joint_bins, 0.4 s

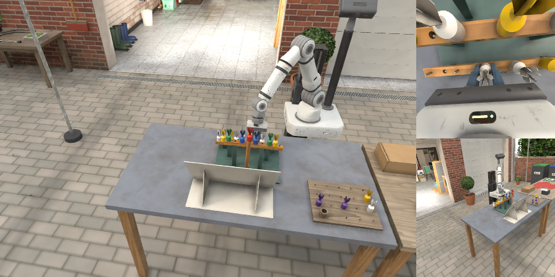R joints 51 23 119 21 30 -64, 400 -351 85, 25 -2 -97, -6 -100 0, 25. Torso joints 422. Base. Camera 1704 -461 1126, -78 -10 -62, -12 99 -1

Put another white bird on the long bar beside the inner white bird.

128 128 128 129 128 127 98 128 128 128 128
